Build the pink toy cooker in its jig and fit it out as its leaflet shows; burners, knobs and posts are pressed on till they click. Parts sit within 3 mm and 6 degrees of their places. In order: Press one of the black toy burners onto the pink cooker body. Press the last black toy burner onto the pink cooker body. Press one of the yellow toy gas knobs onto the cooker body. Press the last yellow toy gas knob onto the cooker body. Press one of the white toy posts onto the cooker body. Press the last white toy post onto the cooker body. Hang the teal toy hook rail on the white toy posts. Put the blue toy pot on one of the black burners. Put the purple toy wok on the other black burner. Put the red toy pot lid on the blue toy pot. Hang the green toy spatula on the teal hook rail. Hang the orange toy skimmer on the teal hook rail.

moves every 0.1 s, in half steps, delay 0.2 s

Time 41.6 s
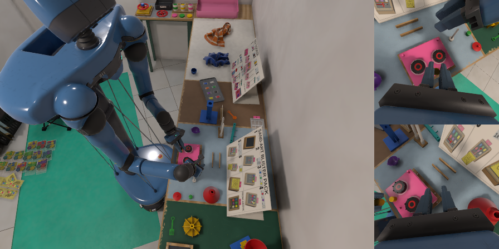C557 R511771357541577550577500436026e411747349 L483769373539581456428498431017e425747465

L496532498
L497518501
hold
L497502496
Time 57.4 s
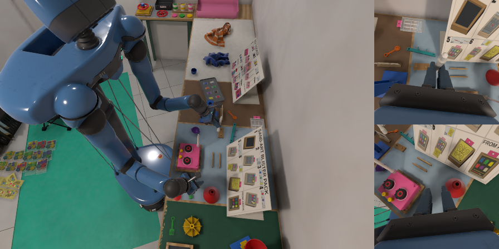C557 R508760330552576539560500420026e413746345 L536746404560578483474500404011e443746447

L427482424500522500500
L425506423500524500500
L427528424500522500500
L432548431500522500500
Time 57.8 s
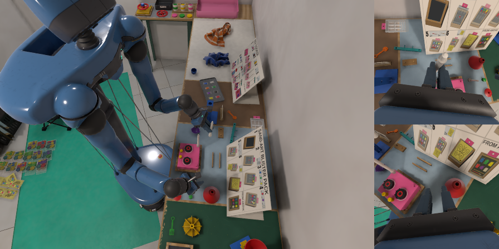C557 R508760330552576539560500420026e413746345 L521739389557578474459500409011e441746445

L438562436498522499500
L442568438498522499500
L443568441498520499500
L452558453498516499500
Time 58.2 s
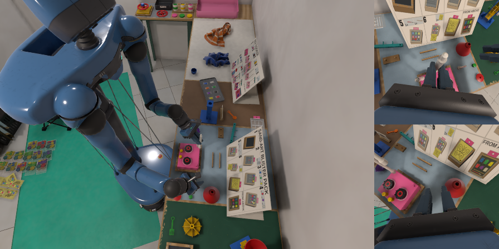C557 R508760330552576539560500420026e413746345 L507750375553577465445500417011e434747449

L464546465498514499500
L477536479
L489526490
L496516495
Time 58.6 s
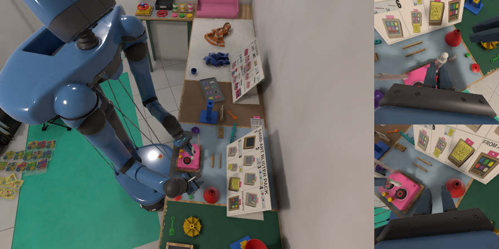C557 R508760330552576539560500420026e413746345 L498762365549577458435500424011e431747453

hold
hold
hold
L510502489
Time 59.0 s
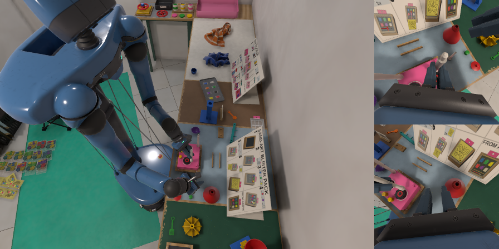C557 R508760330552576539560500420026e413746345 L498764365549577458435500424011e431747453

L523506478501502498500
L527508474
L526508475
L516510481
L506514489
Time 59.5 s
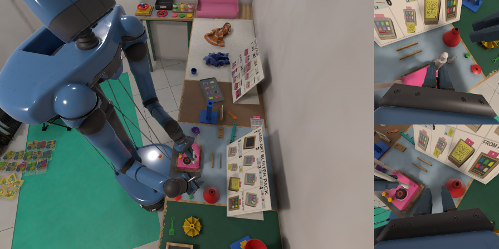C557 R508760330552576539560500420026e413746345 L503765361549577458435500424011e434747448

L500514496
L498512499
L498514499
L498514499
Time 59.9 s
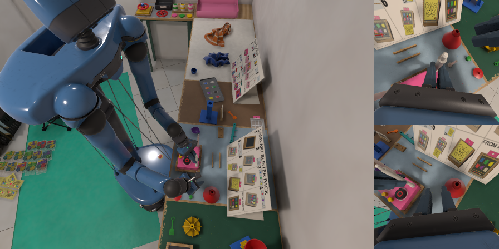C557 R508760330552576539560500420026e413746345 L505767359549577458435500424011e434747447

L496514498
L496514498
L496514500
L496518500
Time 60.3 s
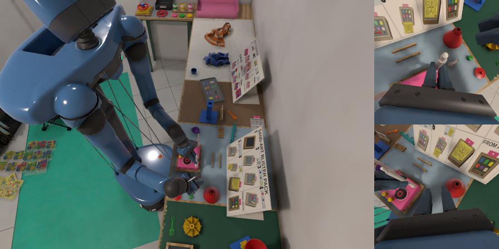C557 R508760330552576539560500420026e413746345 L505770359549576458435500424011e434747448

hold
L496518498504500502500
hold
hold
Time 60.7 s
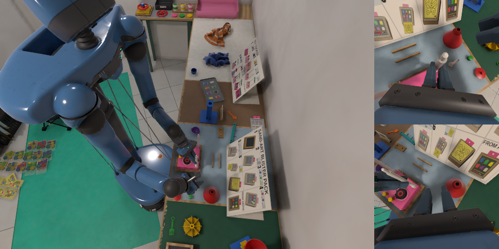C557 R508760330552576539560500420026e413746345 L505770359550576458435500424011e434747448

L498510499
L499504497502500501510
L499502497502500501509
hold
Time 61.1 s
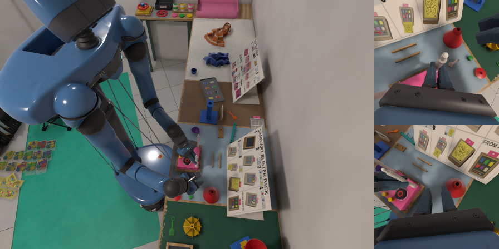C557 R508760330552576539560500420026e413746345 L505770359549576458435501424011e434747448

hold
hold
hold
L496498500
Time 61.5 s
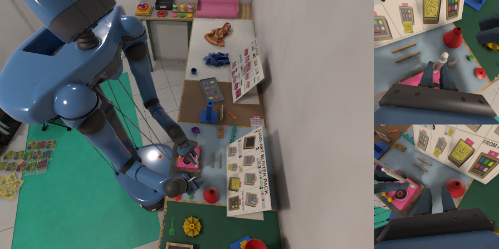C557 R508760330552576539560500420026e413746345 L505770359549576458435501424020e434747448

L486482509502498501500
L472466519501496503512
L460462529500494504500
L452468540499490506500
L444484561500476513500
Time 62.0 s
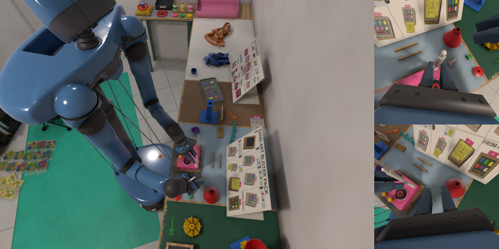C557 R508760330552576539560500420026e413746345 L501765362549577459436500423020e432747450

L442500581500464522500
L463506598499456524500
L488508609499454524500
L509508613500452522500
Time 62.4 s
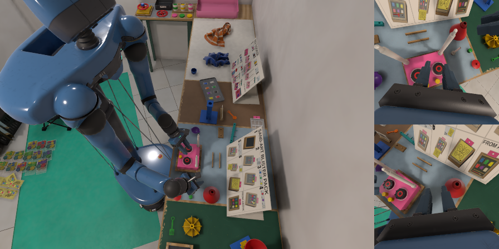C557 R508760330552576539560500420026e413746345 L490762378546583468453492412032e427747460

L522510610501452521500
L534514603501452519500
L549518597504450518500
L564524585506448514500
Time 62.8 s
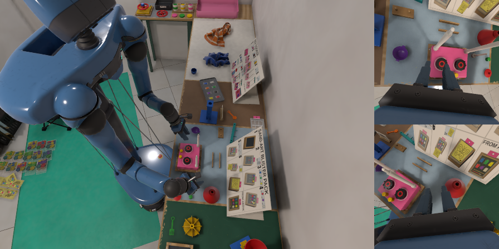C557 R508760330552576539560500420026e413746345 L495764405540590485493486401032e421747465

L576530571505448512500
L588534552506448510500
L597534539507448508500
L601532528506448505500
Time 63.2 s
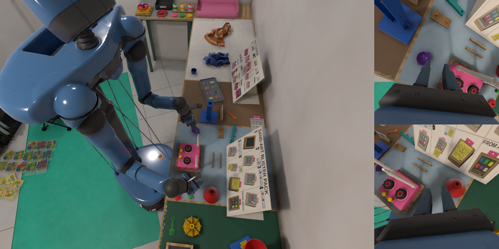C557 R508760330552576539560500420026e413746345 L511770420533594502532490406032e429747457

L601532519506448505500
L603530511508450502500
L605526505509450500500
L606524501510448498500
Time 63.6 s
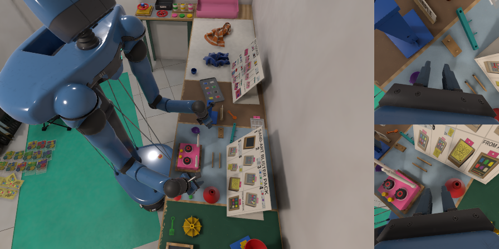C557 R508760330552576539560500420026e413746345 L531776425526595515562496421032e449745447

L603522497511450497500
L593520494511456497500
L584516494509460496500
L570512496510466494500
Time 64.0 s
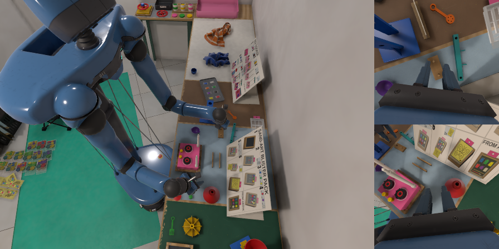C557 R508760330552576539560500420026e413746345 L553781425517593531586501449032e472734437

L553510498507474495500
L530506498505484496500
L510500498
hold
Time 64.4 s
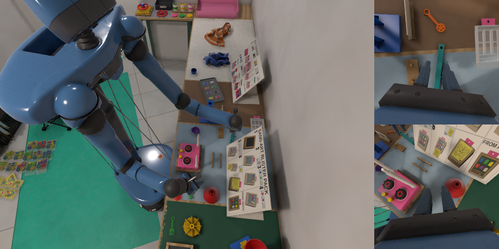C557 R508760330552576539560500420026e413746345 L567784424511591540596501470032e487721431

L498498499
hold
hold
L496510498
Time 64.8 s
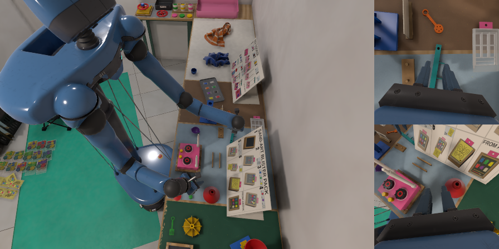C557 R508760330552576539560500420026e413746345 L568784424512591541596500472032e487721431

L495524497498498499500
L495532497
L496534500
L497530501
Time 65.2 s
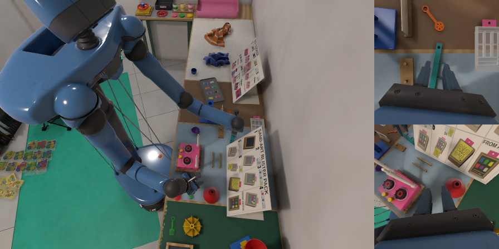C557 R508760330552576539560500420026e413746345 L568789424512591540596500472032e488721430

L496526500
L496516498
L496506498
L496502500500500500468
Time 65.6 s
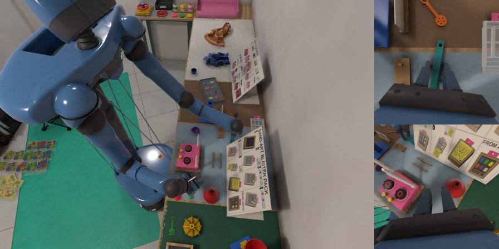C557 R508760330552576539560500420026e413746345 L568794424512591540596500472032e489719430

hold
hold
hold
hold
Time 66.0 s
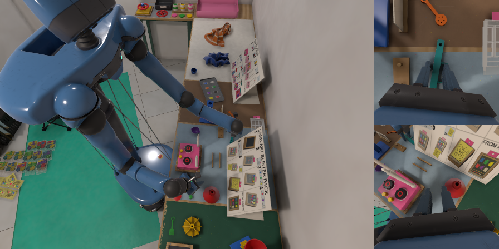C557 R508760330552576539560500420026e413746345 L568794424512591540596500472016e489719430

hold
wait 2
L498476499497494496500
L494454499494486495500
L473450500488474492500
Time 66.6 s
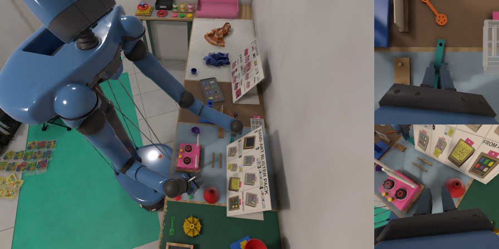C557 R508760330552576539560500420026e413746345 L568792424512591540597499474015e488720430

L453460500483464489500
L441468501478454486500
L438472497476444485500
L442472490475440487500
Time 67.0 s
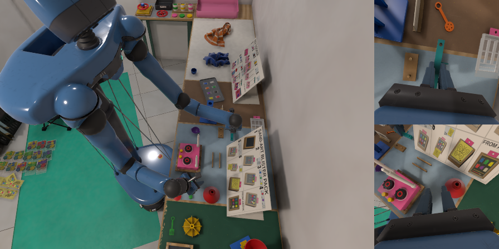C557 R508760330552576539560500420026e413746345 L560783424511595530599489500015e478730435

L449470480473440491500
L456464468474438493500
L462462460474438493500
L467462456472440492500
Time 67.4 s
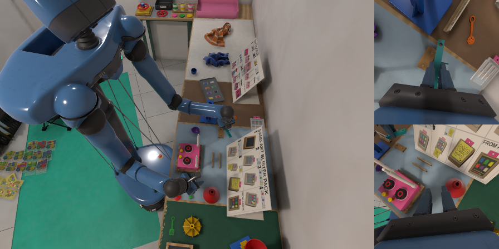C557 R508760330552576539560500420026e413746345 L549776420508598515587485547015e470735439

L472462454469440491500
L477460452469442491500
L478462450469442495500
L481462450468442501500
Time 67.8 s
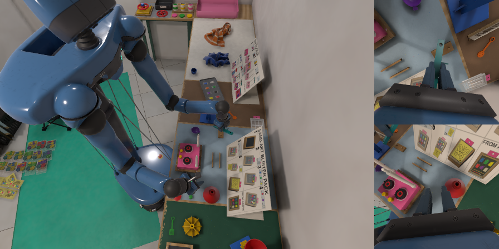C557 R508760330552576539560500420026e413746345 L544768412511599500561493579015e466738440

L481462450468442506500
L482462448469442508500
L482462448468444513500
L484462449468444517500
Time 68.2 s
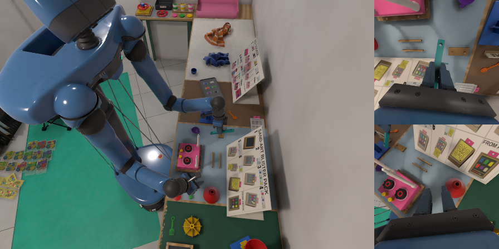C557 R508760330552576539560500420026e413746345 L540760401514597482521515597015e465738440

L485462447469444520500
L485460447472446524500
L482460448472446528500
L482460448474448532500
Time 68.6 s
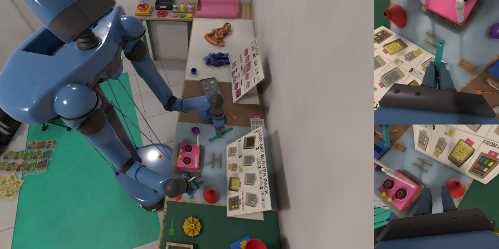C557 R508760330552576539560500420026e413746345 L537751390512593465477537590015e466737438

L482460448475448535500
L482460448478450538500
L482460448480452539500
L482460448482452543500
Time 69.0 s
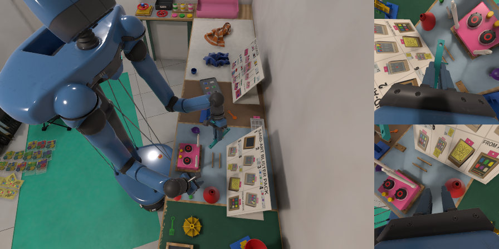C557 R508760330552576539560500420026e413746345 L533742378506587452435540564015e469735435

L482460448486452545500
L481460450489456544500
L482464452490460542500
L487472464490468533500
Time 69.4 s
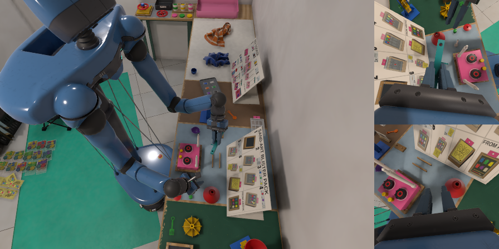C557 R508760330552576539560500420026e413746345 L530733367498582442407520532015e473731431

L491482475492476520500
L494490486495488509500
hold
L496500498500500500500
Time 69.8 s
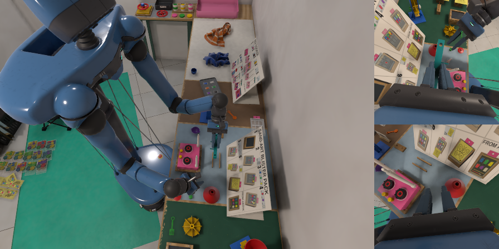C557 R508760330552576539560500420026e413746345 L527727360494577436400500510015e475730429

hold
B499501500
L498502499 B496504499
B491510497
B484518494
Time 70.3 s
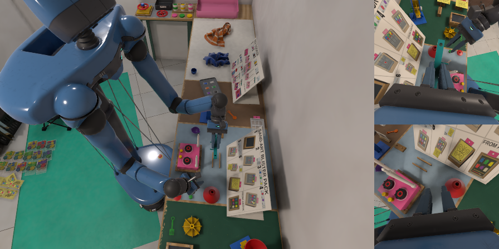C557 R508760330552576539560500420026e413746346 L527727360494577436400500510015e474730430

B478525492
B473530491
B469534489
B466537488
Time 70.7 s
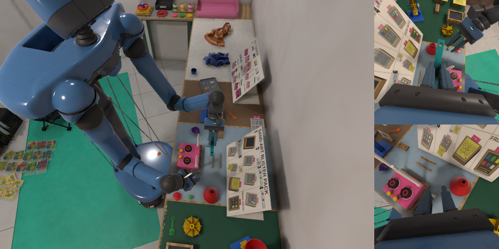C557 R501760338553576538558500419026e405746357 L521727368492577436401500512015e469730440

B465539488
B466538488
B468536488
B471533490
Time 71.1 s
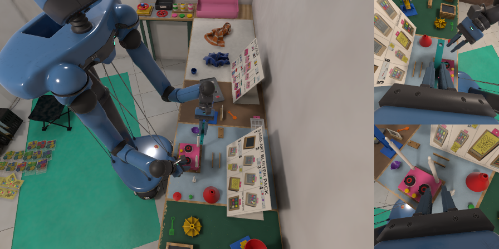C557 R488760355554576536555500417026e393746377 L509727384490577436401500515015e459730457

B474529491
B480523493
B486516495
B492508497
